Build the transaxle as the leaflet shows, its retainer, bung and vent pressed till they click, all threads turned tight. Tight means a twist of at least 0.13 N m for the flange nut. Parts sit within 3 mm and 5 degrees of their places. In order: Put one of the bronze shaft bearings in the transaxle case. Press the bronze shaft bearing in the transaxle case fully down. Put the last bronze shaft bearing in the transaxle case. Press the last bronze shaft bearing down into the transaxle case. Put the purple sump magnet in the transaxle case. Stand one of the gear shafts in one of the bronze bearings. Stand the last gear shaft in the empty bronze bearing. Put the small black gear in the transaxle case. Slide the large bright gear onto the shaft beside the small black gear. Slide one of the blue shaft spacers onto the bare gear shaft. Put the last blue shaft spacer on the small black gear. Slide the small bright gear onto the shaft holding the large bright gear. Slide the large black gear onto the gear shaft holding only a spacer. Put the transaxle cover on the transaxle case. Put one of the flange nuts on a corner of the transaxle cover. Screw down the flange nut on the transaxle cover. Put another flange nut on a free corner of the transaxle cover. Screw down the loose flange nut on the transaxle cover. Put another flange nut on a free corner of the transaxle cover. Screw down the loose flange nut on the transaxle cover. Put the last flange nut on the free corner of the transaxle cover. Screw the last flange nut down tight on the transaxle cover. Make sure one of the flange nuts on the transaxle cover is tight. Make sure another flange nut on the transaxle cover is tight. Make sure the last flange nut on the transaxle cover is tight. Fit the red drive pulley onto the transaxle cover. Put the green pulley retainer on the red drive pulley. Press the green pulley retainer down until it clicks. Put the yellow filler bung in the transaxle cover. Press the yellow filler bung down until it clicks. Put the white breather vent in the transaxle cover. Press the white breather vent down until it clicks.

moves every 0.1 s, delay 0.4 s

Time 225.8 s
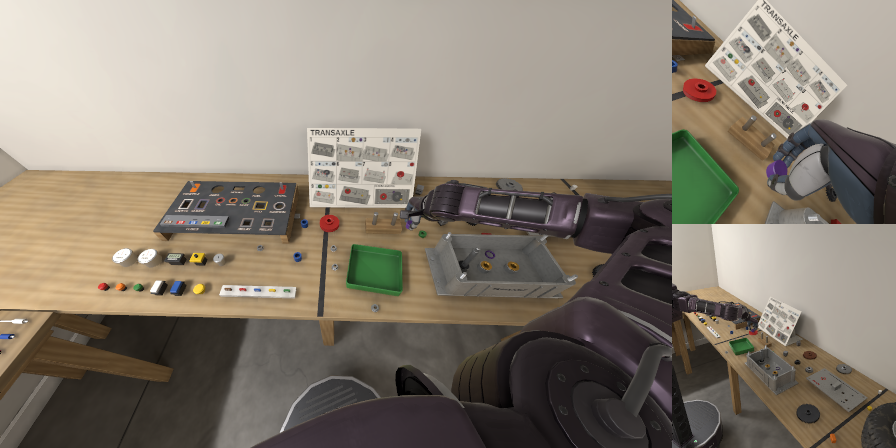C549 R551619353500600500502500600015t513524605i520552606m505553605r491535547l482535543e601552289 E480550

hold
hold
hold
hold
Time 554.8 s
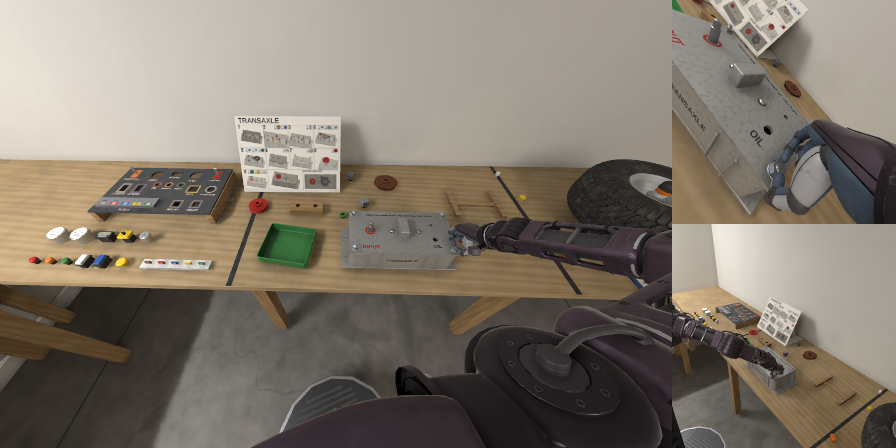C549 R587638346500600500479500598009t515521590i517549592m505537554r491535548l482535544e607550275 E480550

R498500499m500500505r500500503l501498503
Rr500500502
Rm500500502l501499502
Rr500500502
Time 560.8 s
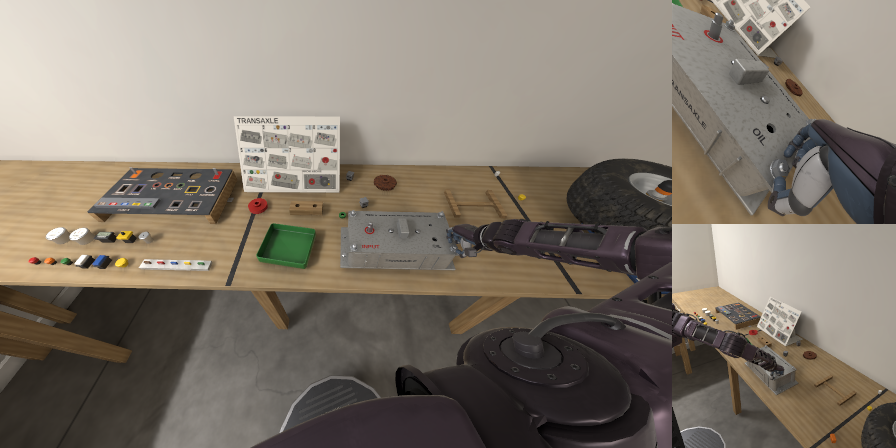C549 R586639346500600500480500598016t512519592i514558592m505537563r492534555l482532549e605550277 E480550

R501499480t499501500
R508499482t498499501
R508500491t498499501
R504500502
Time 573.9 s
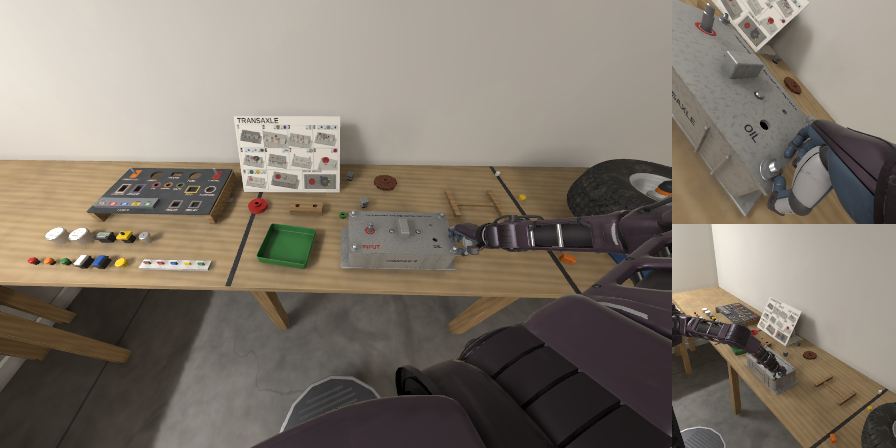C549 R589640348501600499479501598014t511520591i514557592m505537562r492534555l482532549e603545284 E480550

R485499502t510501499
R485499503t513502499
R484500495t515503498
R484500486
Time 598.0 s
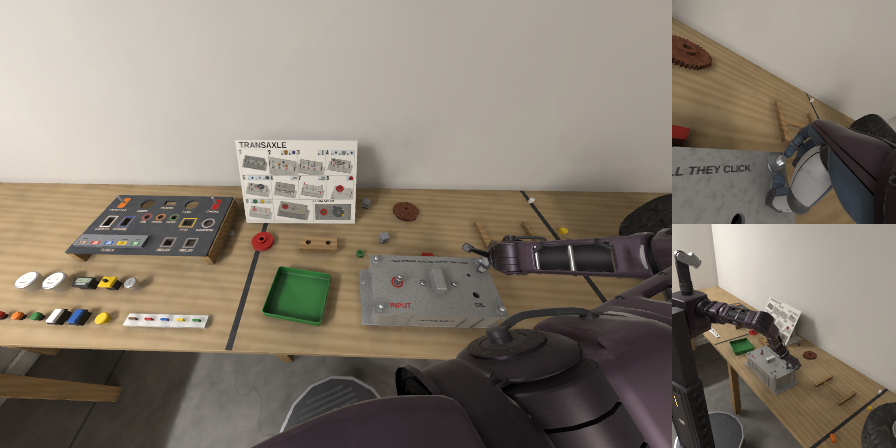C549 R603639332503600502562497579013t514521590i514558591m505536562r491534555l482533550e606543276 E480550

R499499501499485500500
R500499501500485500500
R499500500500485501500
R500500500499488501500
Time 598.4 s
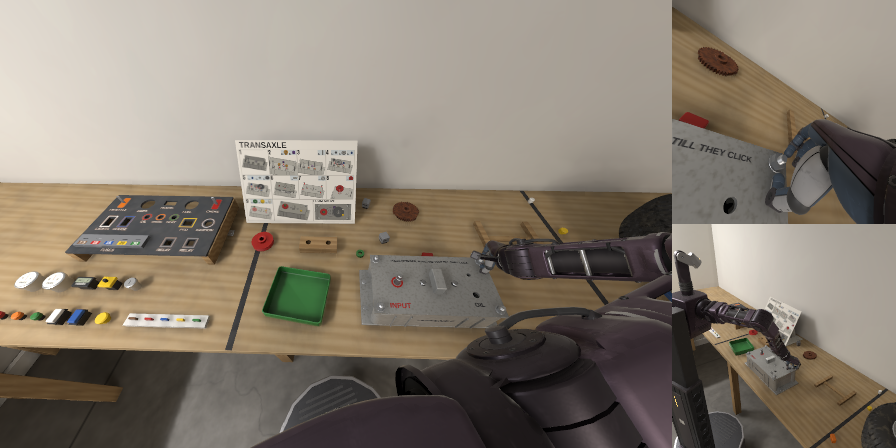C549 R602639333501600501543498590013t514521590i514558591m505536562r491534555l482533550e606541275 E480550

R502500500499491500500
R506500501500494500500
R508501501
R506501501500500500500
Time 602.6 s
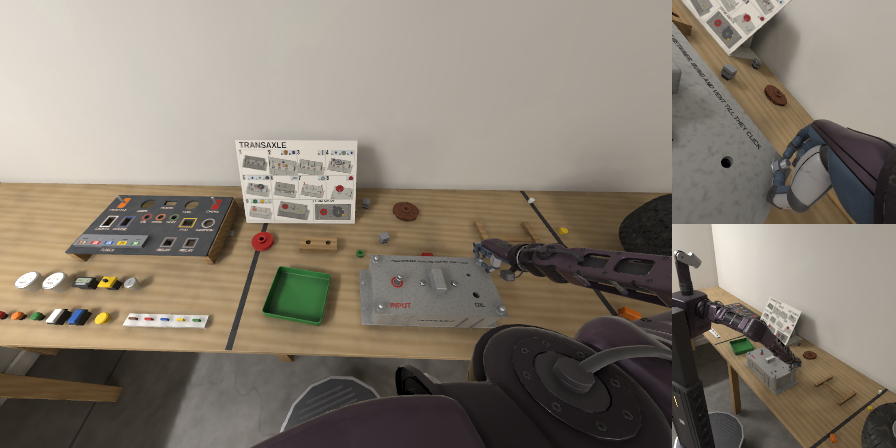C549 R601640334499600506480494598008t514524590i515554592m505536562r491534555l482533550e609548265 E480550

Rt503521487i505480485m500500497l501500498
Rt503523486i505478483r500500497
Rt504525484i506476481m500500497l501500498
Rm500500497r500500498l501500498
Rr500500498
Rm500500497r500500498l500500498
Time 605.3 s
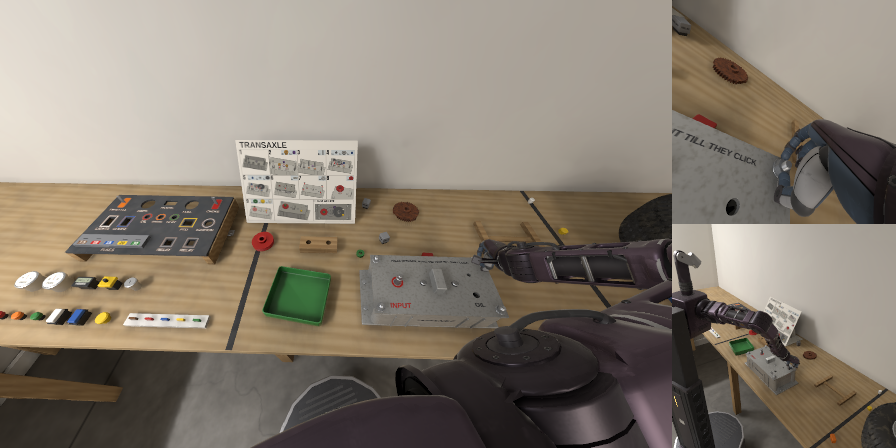C549 R601639334503600506535494594006t509527591i516552593m506538553r492536547l482535543e607542274 E480550

hold
hold
R500500501500493500500t511520488i503479485
R500500501500486500500t504508497i500492496
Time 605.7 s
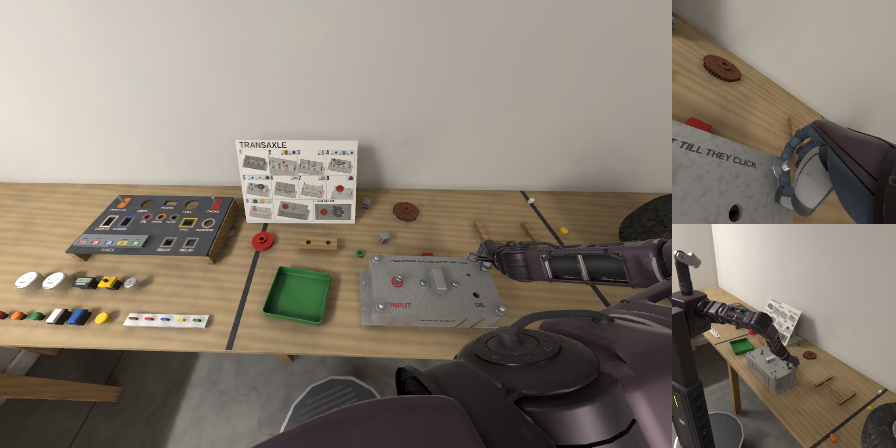C549 R601639334503600506543493590005t508527590i516552593m506538553r492536547l482535543e607543274 E480550

R499500501501482500500t499499500i500501500
R499499501500482500500t498497500i500503500
R499493500500489500500t498495499i500506500
R499486500500496500500t501489501i499510500m500499504r500498502l500500502
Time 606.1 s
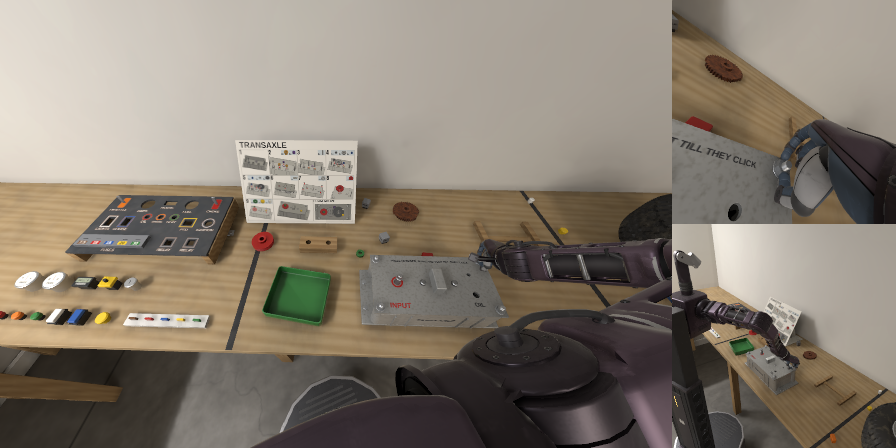C549 R601639334503600506538494592006t509526591i516552593m506538553r492536547l482535543e607543274 E480550

R498481500t504492500i498507499m500499506r500499503l500499502
R498481500t505497500m500499506r500498506l500498505
R498485499t504501499m500500505l500499503
R499488500m500500504r500500502
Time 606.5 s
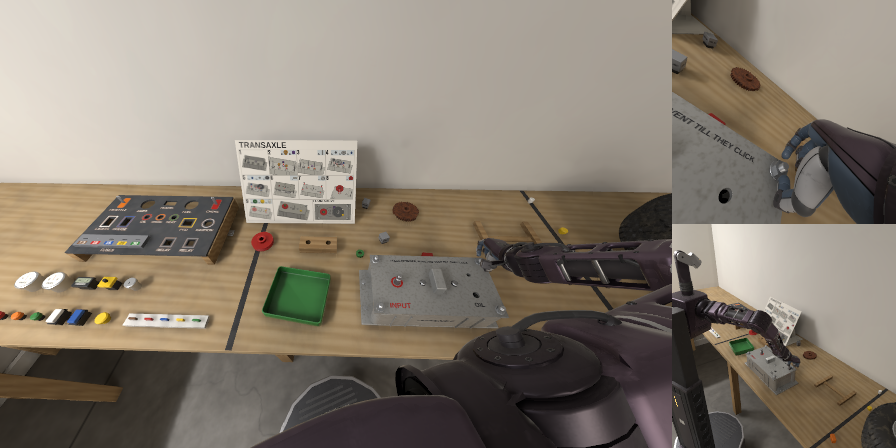C549 R601637334501600506519493598012t507522590i516556593m506538553r492536547l482535543e607541272 E480550

R499493500r500500502l501500501
Rt501500500l501500501
Rl500500501
Rr500500502l500500501
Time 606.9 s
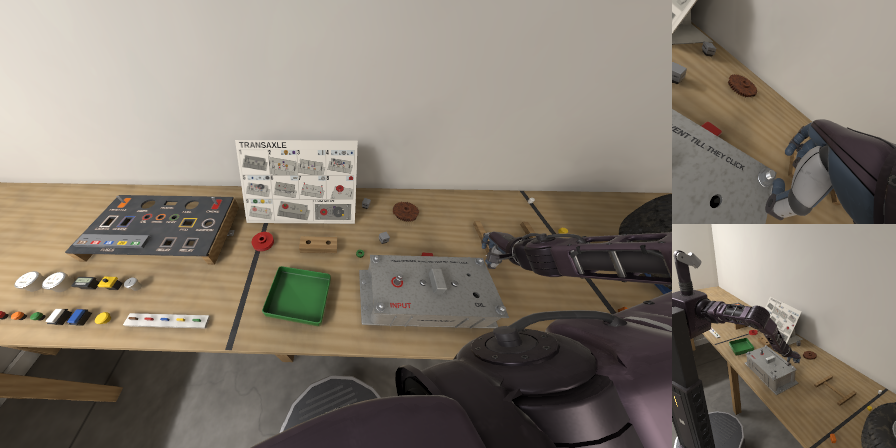C549 R601630334501600506518493598019t512517590i514562592m506536560r492534553l482533547e607535270 E480550

Rr500500501l500500501
Rl500500501
R499500500l500500501
R499501500
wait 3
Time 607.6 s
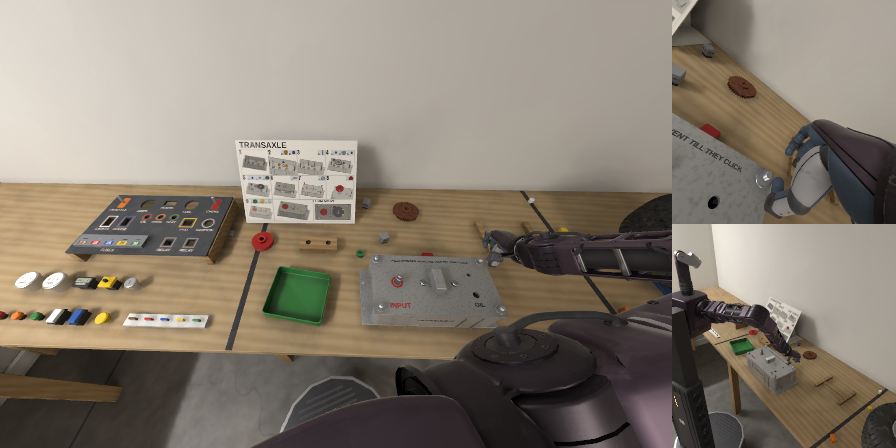C549 R601629334501600506518494598019t514517590i514562592m506536562r492534555l482533549e607534269 E480550

R499495500t500502500i500497499e498495503
R499492500t501507498i501492497m500500498r500500498l501500499
R498492500t500504499i500496499m499500500r499500500l501500500
R499495500t500500501i500501501m500500501r500500501l500500501
Rt500497501m500500501r500500501
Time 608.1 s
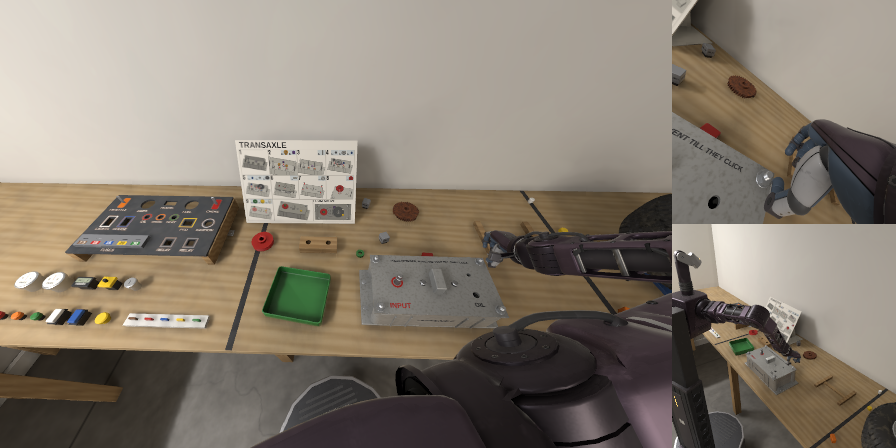C549 R601630334501600506518494598019t514517590i514562592m506536562r492534555l482533550e607534269 E480550

R499499500
hold
hold
hold
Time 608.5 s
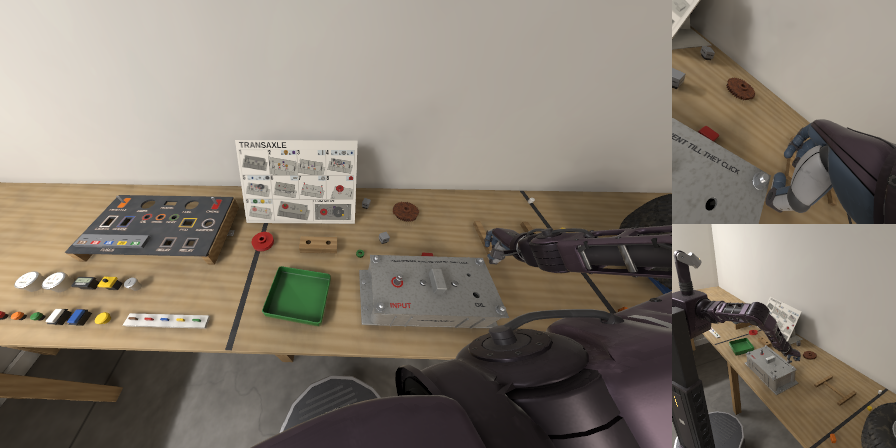C549 R601627334501600506518494598012t514521590i514557591m505536562r491534555l482533550e606531270 E480550

B502505500
B505514500
B509524500
B513534500
B517543500
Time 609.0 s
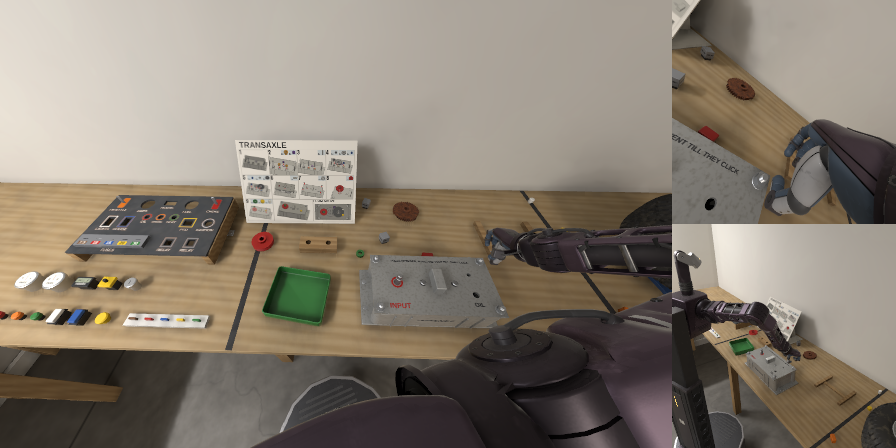C549 R601627334501600506518494598016t514519590i514559591m505536562r492534555l482533550e606531270 E480550

B519549500
B522555500
B523560500
B524563500
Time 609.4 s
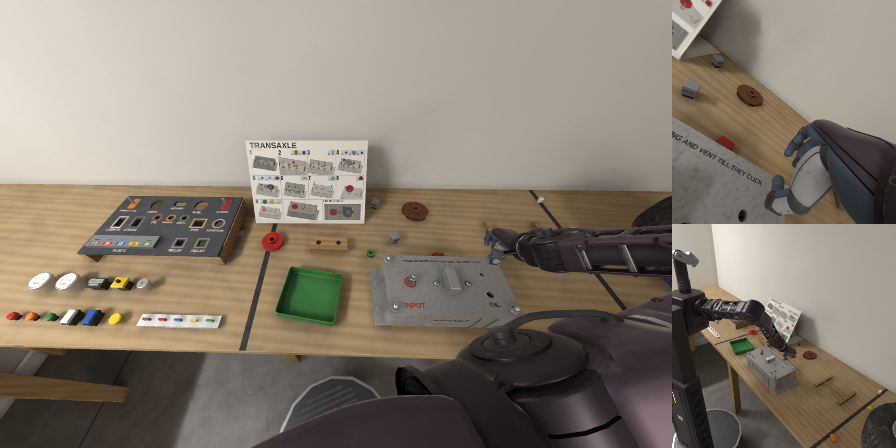C549 R600627334501600506518493598016t514519590i514559591m505536562r492534555l482533550e604531270 E480550

B524563500
B524562499
B524560499
B522555500
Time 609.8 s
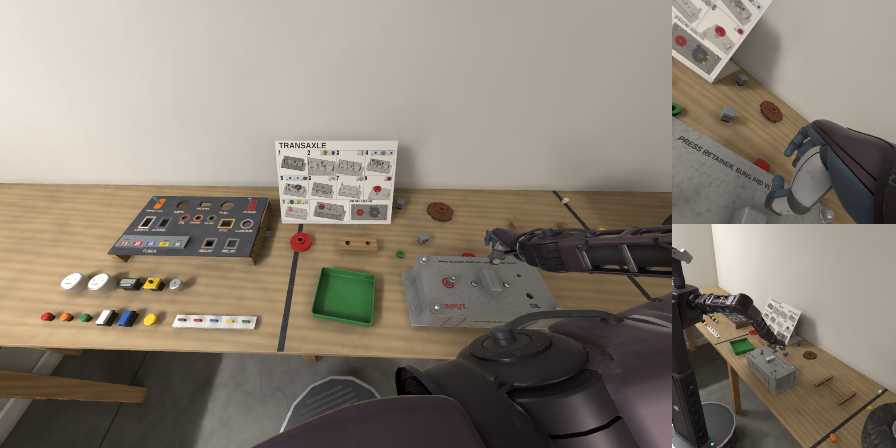C549 R600627334501600506518494598016t514519590i514559591m505536562r492534555l482533550e609531270 E480550

B520551500
B517545500
B514537500
B510527500
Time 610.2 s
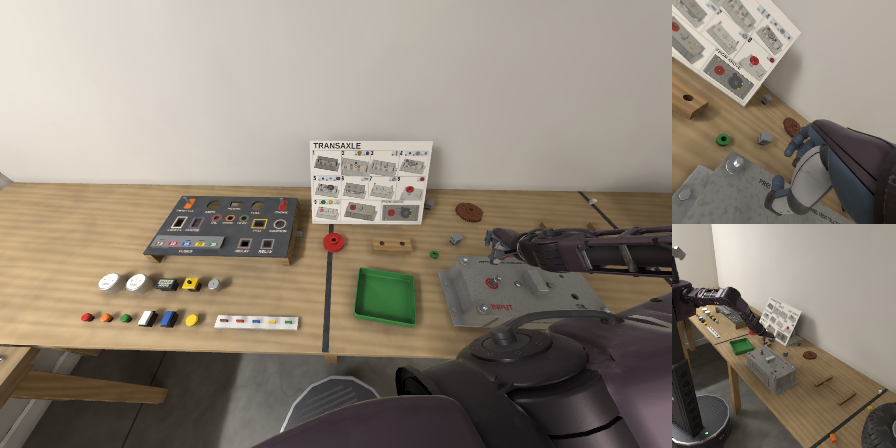C549 R601627334501600506518493598016t514519590i514559591m505536562r492534555l482533550e610531270 E480550

B507517500
B503508500
hold
hold
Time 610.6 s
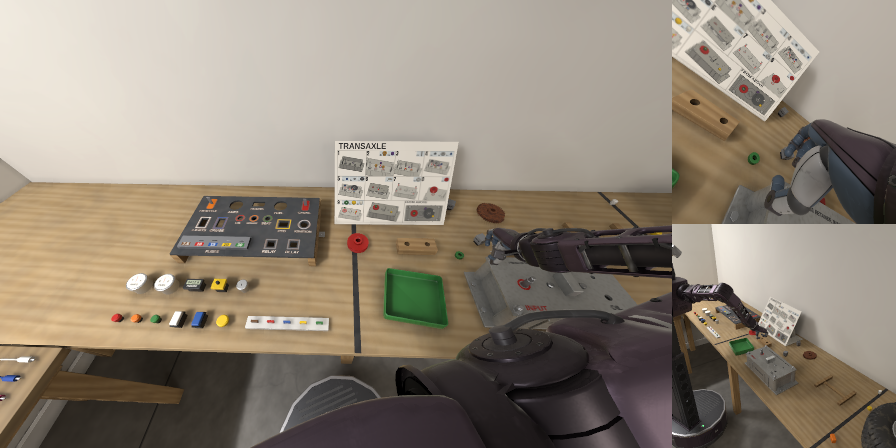C549 R602627334501600506518493598016t514519590i514559591m505536562r492534555l482533550e609531270 E480550

hold
hold
hold
hold
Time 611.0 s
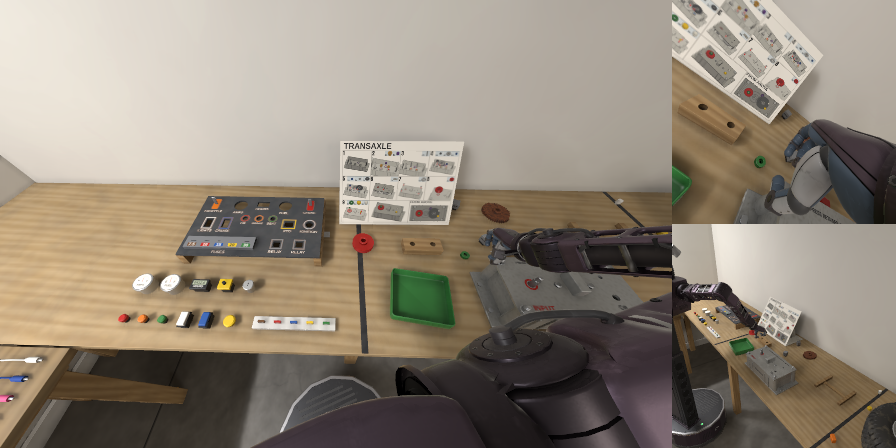C549 R601627334501600506518494598016t514519590i514559591m505536562r492534555l482533550e606531270 E480550

hold
hold
hold
hold
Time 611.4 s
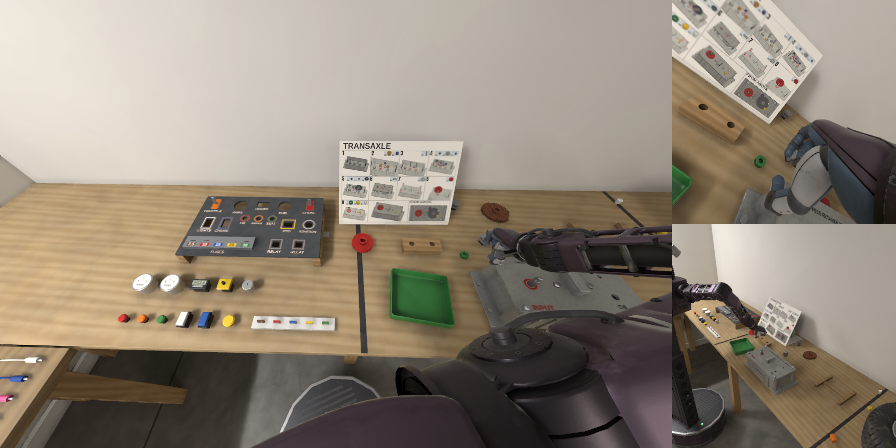C549 R601627334501600506518493598016t514519590i514559591m505536562r492534555l482533550e606531270 E480550

R502501491500502500500
R507502480500504500500
R513503468500507500500
R516504460500509500500
R518504456500509500500
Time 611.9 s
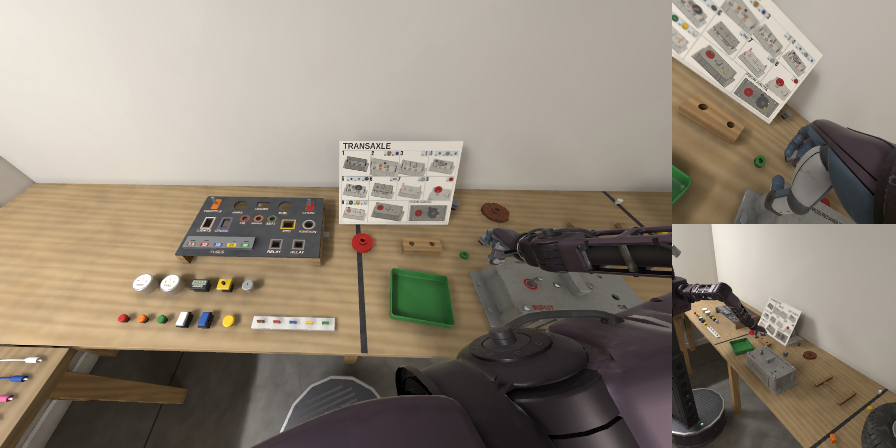C549 R601627334501600506518494598016t514519590i514559591m505536562r492534555l482533550e606531270 E480550

R518505456499509500500
R515505460499509500500
R513504466500508500500
R510504474500506500500e500500486
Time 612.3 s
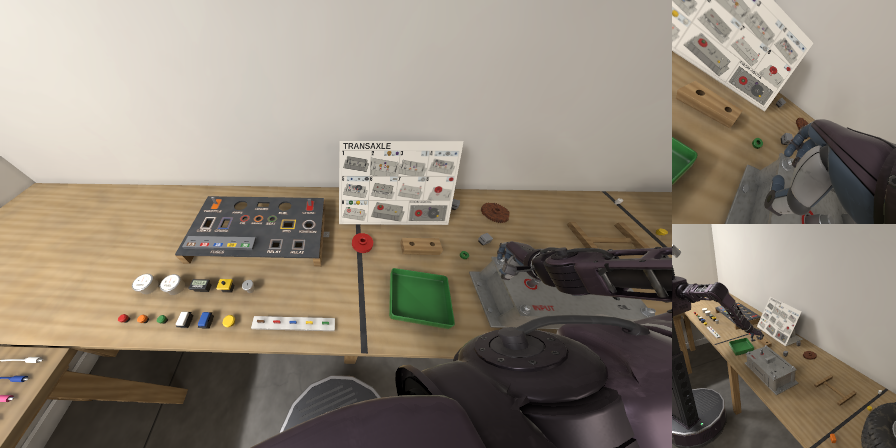C549 R606628322502600506527493596016t514519590i514559591m505536562r492534555l482533550e607530262 E480550

R507505481499504500500e500501493
R504506490499502499500
R501507497
R499506500
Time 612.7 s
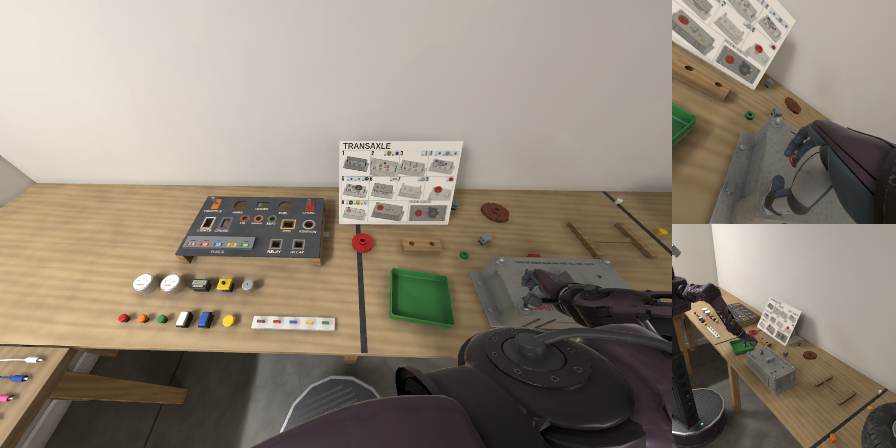C549 R614630305502600506539493592016t514519590i514559591m505536562r492534555l482533550e608529251 E480550

R499503501
R499501501
hold
R498500500
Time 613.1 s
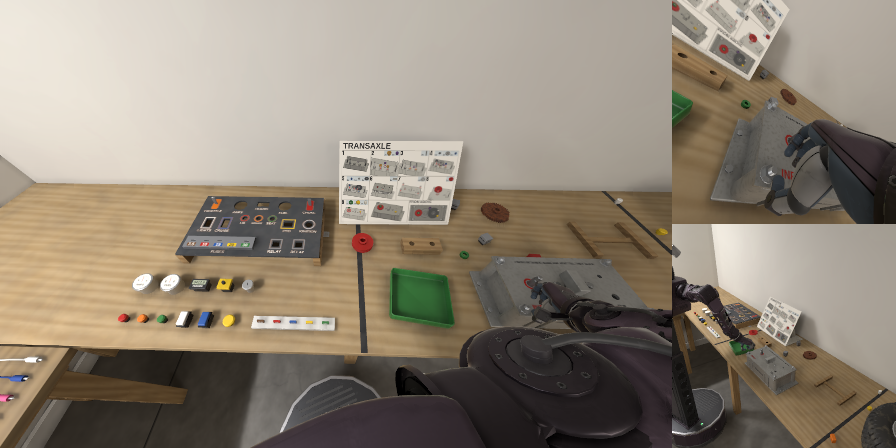C549 R616633300503600506543494590016t514519590i514559591m505536562r492534555l482533550e609530249 E480550

hold
hold
hold
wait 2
R499506501500502500500
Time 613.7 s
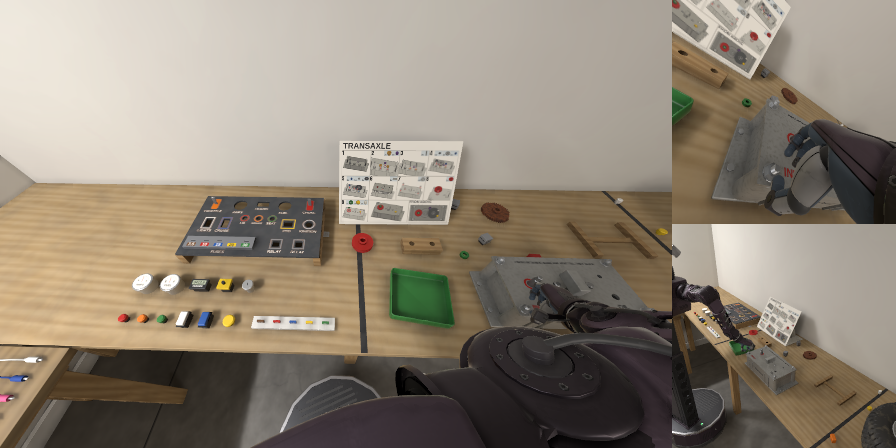C549 R616634300503600506543494590016t514519590i514559591m505536562r492534555l482533550e609531249 E480550

R499513501500503500500
R499513501500503500500
R498509501
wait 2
R499500500
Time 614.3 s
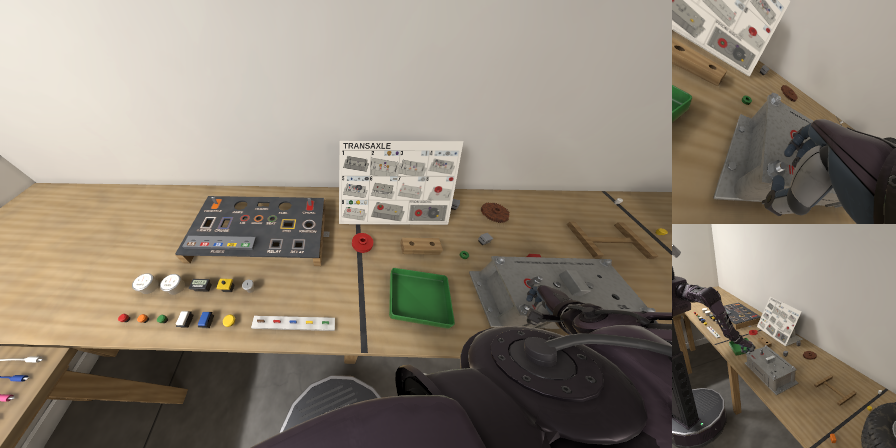C549 R616638300503600506545494589016t514519590i514559591m505536562r492534555l482533550e609533251 E480550

hold
hold
Rt500505500i500495500
hold
Ri500495500
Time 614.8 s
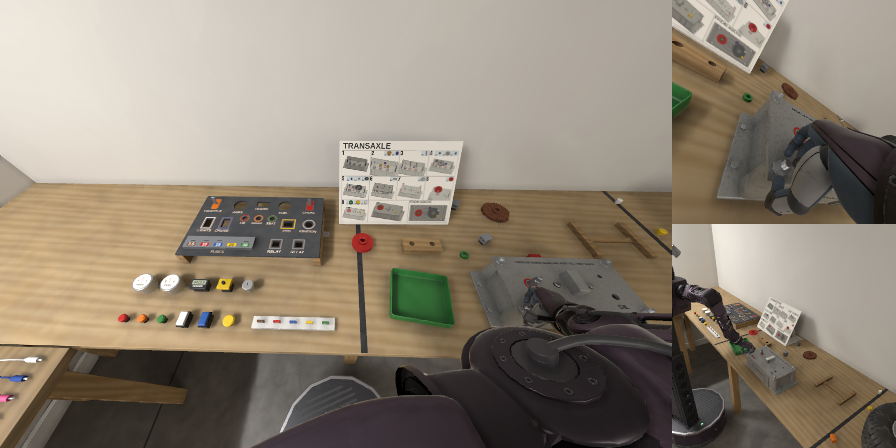C549 R616639300503600506546494589016t514519590i514559591m505536562r492534555l482533550e610535252 E480550

Ri501495500
Rt501502500i501495500
Ri501495500
Rt500503500i500500499
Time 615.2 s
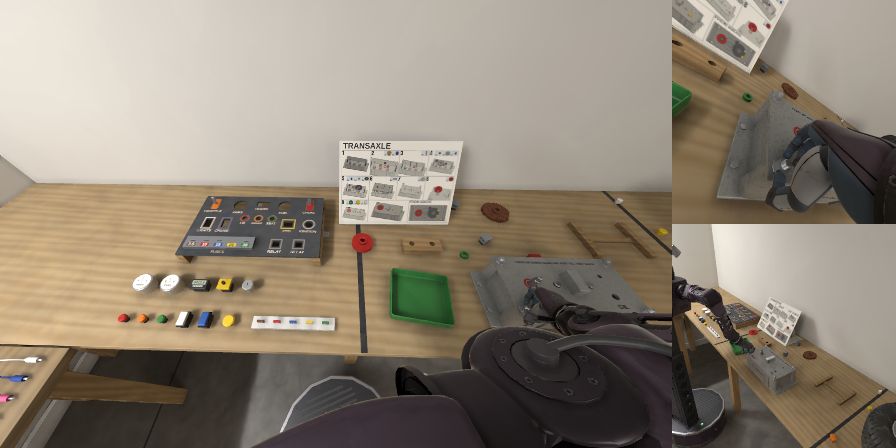C549 R616639300503600506546494589010t514523590i514555592m505536562r492534555l482533550e610535252 E480550

R499499500t500503498i501495497
Rt501513493i503486491m500500498r500500498l501500498
Rt503521487i505478484m500500497
Rt504524485i506477482r500500497
Ri506476482m500500497l500500498
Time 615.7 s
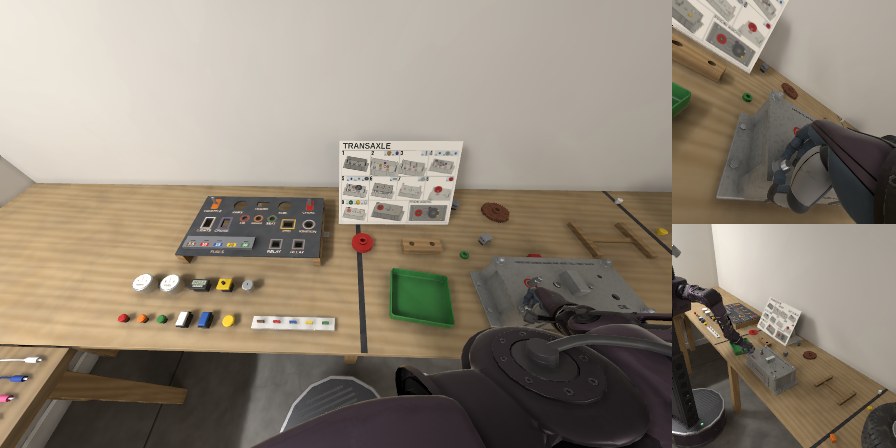C549 R616639300503600506546494589006t515526590i515552592m505536562r492534555l482533550e610535252 E480550

Rt504525484r500500498
Rm500500497r500500498l500500498
Ri506475481r500500498l501500498
hold
Rm500500497r500500498l500501498
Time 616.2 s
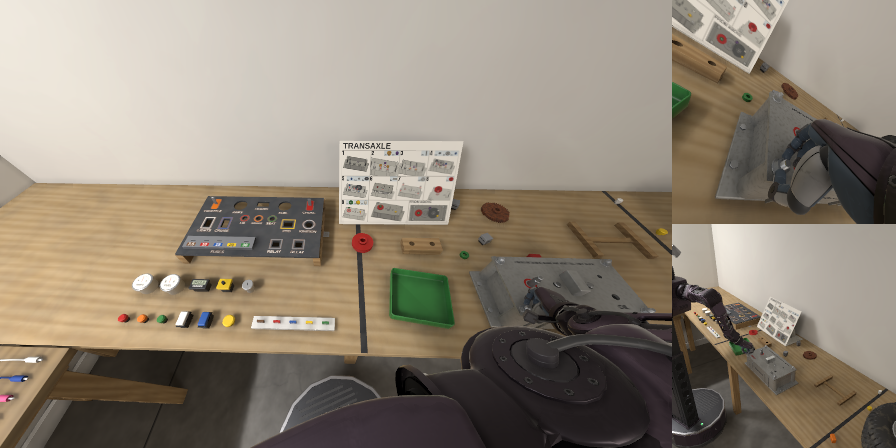C549 R616639300503600505546494589005t515526590i515551592m505536559r492534553l482533548e610535252 E480550

hold
hold
Rt503524483i506475480m500501499r500501498l500501498
hold
hold
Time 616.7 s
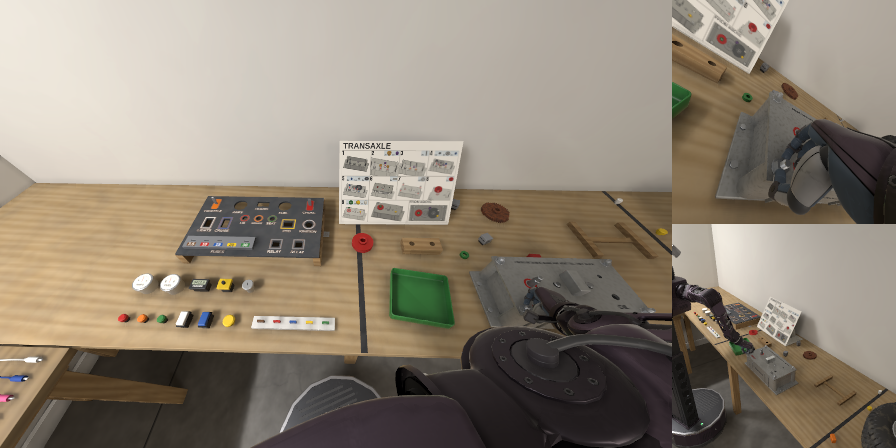C549 R616639300503600506546494589005t515526591i515551592m505536556r492534550l483533545e610535252 E480550

R498500501500507500500
R498500500500515500500r499501499
R499500500500519500500
R499500500500519500500
R499500500500519500500
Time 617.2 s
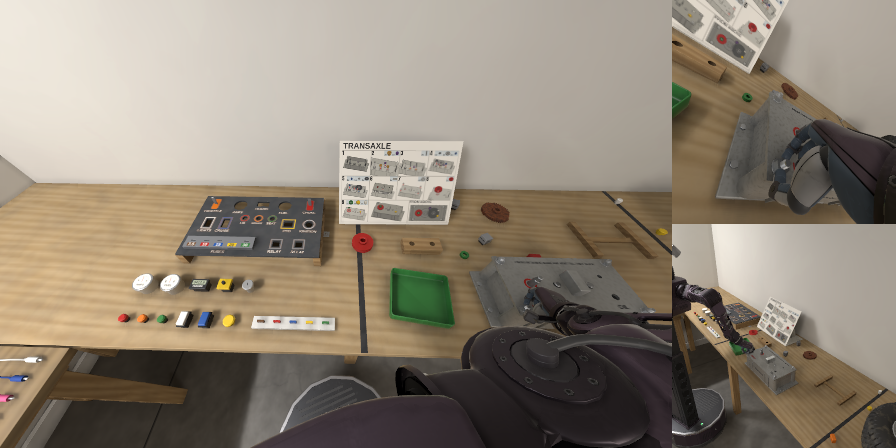C549 R616639300503600506547494588005t514527591i515551592m505537553r492534547l482535543e610535252 E480550

R499500500500518500500
R499500499500512500500
hold
hold
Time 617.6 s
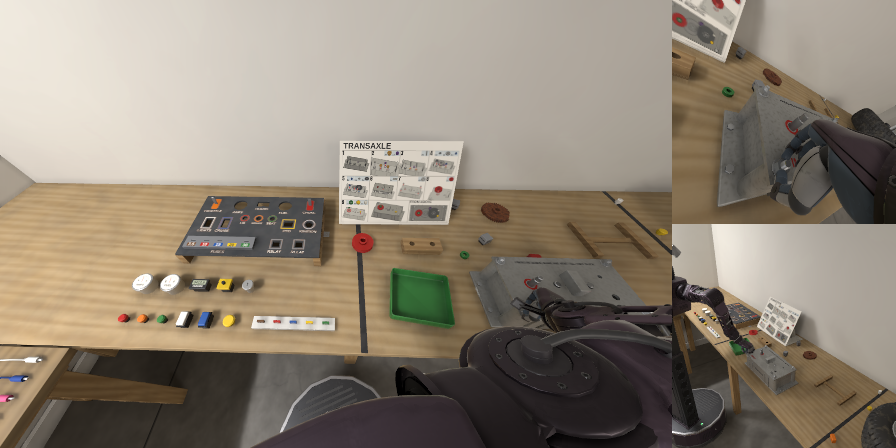C549 R616639300504600505568494573005t513527591i515552592m505537553r491535547l482535543e610535255 E480550

R499500500500508500500
R499500500500515500500
R499501500500512500500
R499501499t509524482r500501500
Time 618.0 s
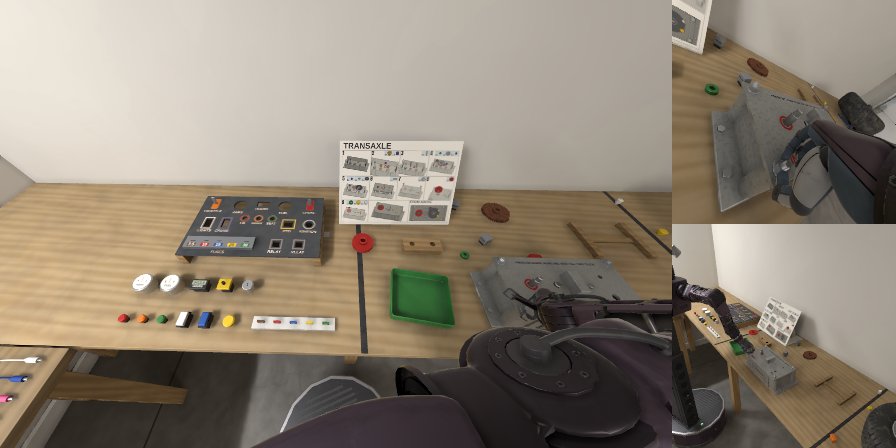C549 R616639300505600504578494563005t511527591i516552592m505537553r491535547l482535543e610536257 E480550

hold
hold
R499501499500506500500
R498501500500511500500
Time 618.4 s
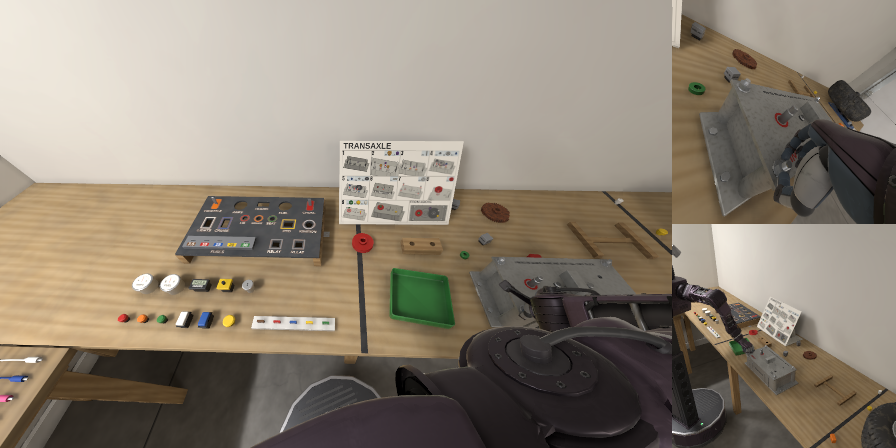C549 R616639300505600503586494551005t509527591i516552593m505537553r491535547l482535543e610538259 E480550

R498501500500509500500
Rt511524482
hold
hold
